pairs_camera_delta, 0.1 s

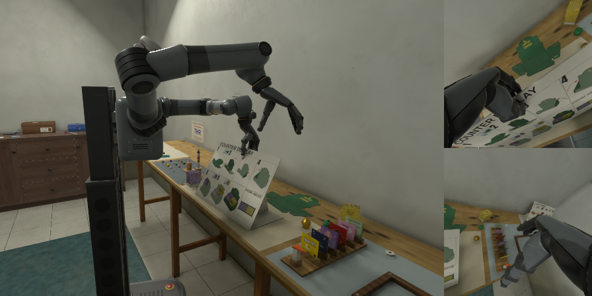R 184 -63 846, -2 98 21, 98 6 -18, 96, tips 17 -13 122, 29 106 123, 6 107 125, -18 107 121. L 109 25 1183, -35 94 -3, -74 -30 -60, 19, tips 17 -30 122, 25 -65 124, 6 -67 124, -14 -68 121. Base. Camera 518, 2 -98 -21

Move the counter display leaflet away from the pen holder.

R: position x=+0 y=+0 z=+0 | L: position x=+0 y=+0 z=+0 grip=+7 thumb thumb_x=+0 thumb_y=+3 thumb_z=+1 index index_x=+0 index_y=-2 index_z=+1 middle middle_x=+0 middle_y=+0 middle_z=+1 ring ring_x=+0 ring_y=+2 ring_z=+0 | base forward=+0 left=+0 turn_left=+0.0
